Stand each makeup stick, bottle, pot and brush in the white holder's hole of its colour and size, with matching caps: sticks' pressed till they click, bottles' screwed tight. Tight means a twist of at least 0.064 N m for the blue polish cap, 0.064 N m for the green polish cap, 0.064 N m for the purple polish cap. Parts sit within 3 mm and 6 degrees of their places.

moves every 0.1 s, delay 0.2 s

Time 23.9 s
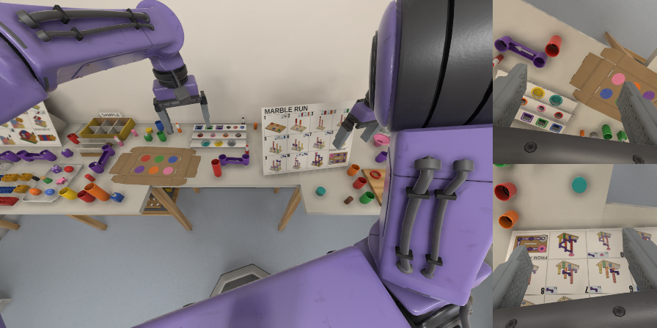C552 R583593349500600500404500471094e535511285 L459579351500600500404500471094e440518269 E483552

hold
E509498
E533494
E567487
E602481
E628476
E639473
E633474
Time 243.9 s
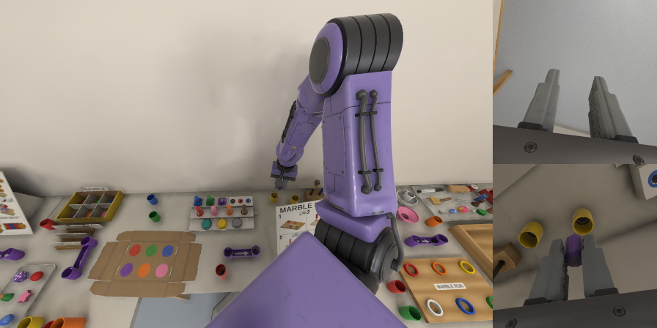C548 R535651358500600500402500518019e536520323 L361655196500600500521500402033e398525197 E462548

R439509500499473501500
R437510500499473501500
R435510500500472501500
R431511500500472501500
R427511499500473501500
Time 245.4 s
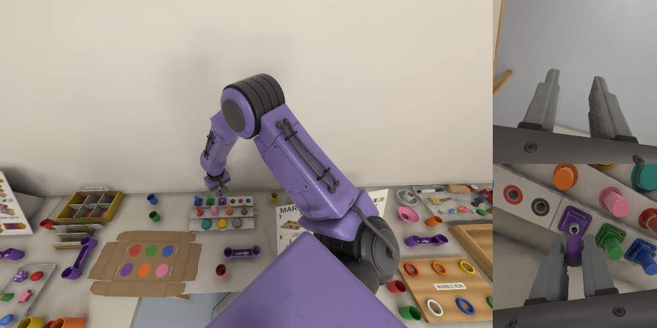C548 R471663356500600500422500438019e503538323 L361655196500600500521500402033e398525197 E462548

R500502501
R501505502
R501509502
R501514501
R501520500
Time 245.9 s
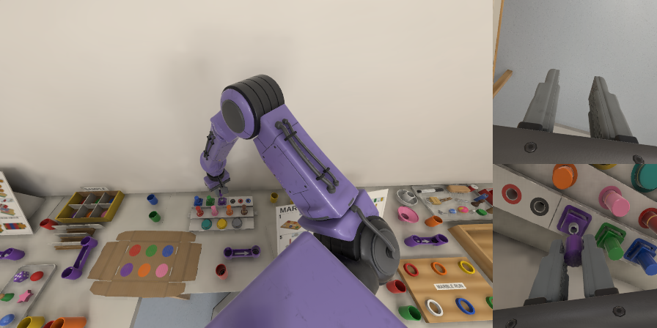C548 R471664357500600500422500438019e503539324 L361655196500600500521500402033e398525197 E462548

R501525500
R500525500501499500500
R500522500501503500500
R500515500501522500500
R501508500500545500500
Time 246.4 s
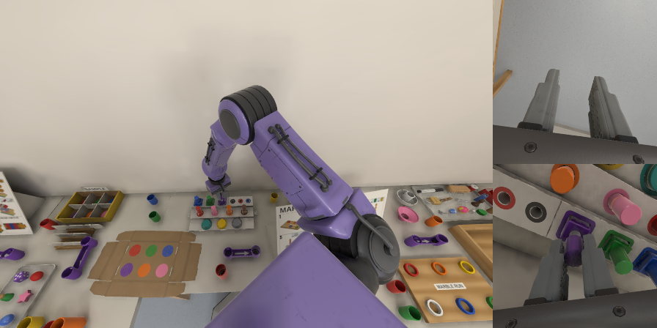C548 R471672357500600500422500438019e501545326 L361655196500600500521500402033e398525197 E462548

R500503500500564500500
R500501500500573500500
R500501500500577499500
R500501501500578500500e484504484
R500501501500578500500e490503490
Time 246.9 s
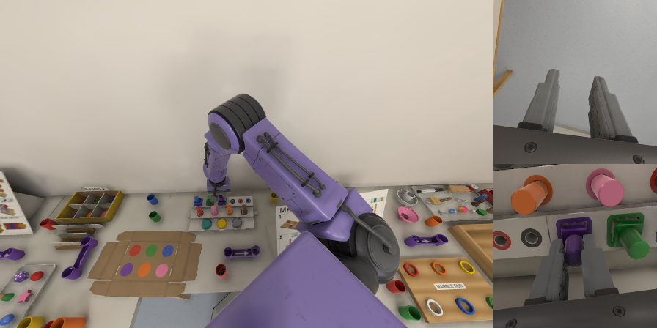C548 R471674357500600500400500496019e496547323 L361655196500600500521500402033e398525197 E462548

R500501501501578500500e495502495
R500501501501578500500e498501498
R499501501501578500500e499501499
R499500501501578500500e500500500
R499500501501575500500
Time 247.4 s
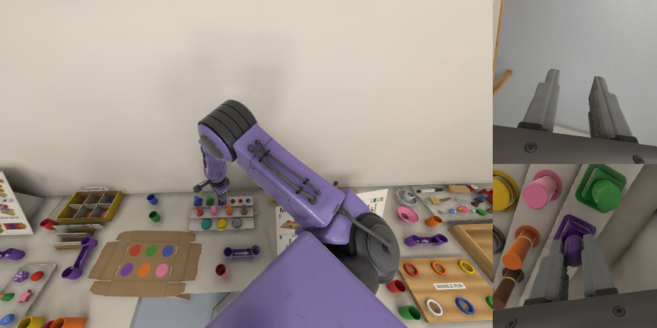C548 R471675357500600500453500588019e492548319 L361655196500600500521500402033e397525197 E462548

R500500501501556500500
hold
R500500502501515501500
hold
hold
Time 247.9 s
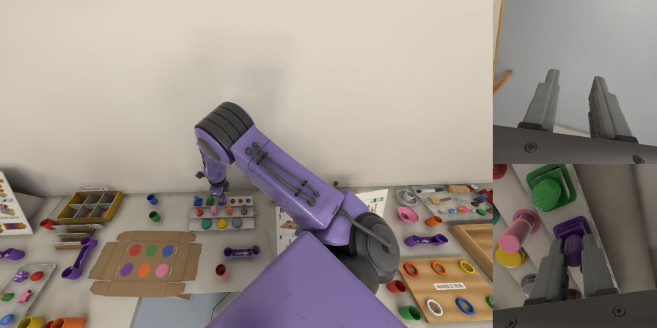C548 R471675357501600500519500598019e491549317 L361655196500600500521500402033e398525197 E462548

hold
R500500502500499500510
hold
hold
R500500500
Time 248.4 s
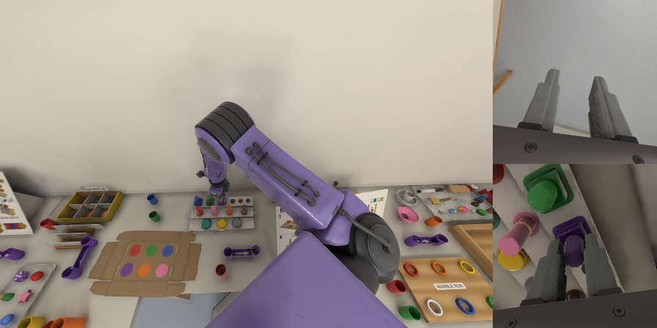C548 R471675357500600500522500598029e491549318 L361655196500600500521500402033e398525197 E462548

R500500500500496500500
R500500499500479500500
R500500500500459500500
R500500500500441500500
R500500500500432500500e517496518
